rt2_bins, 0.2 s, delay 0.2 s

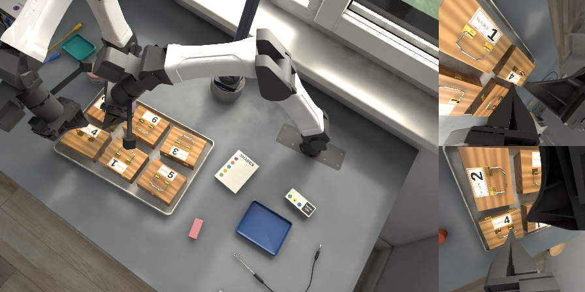R 328 -251 93, 1 38 -93, 0 93 38, 0. L 315 -205 91, 26 -49 -83, 38 -74 55, 0. Camera 597 158 913, -41 -9 -91, -43 90 10

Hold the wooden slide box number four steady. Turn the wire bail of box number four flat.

0 128 128 128 128 128 128 255 128 128 128 127 128 128 255
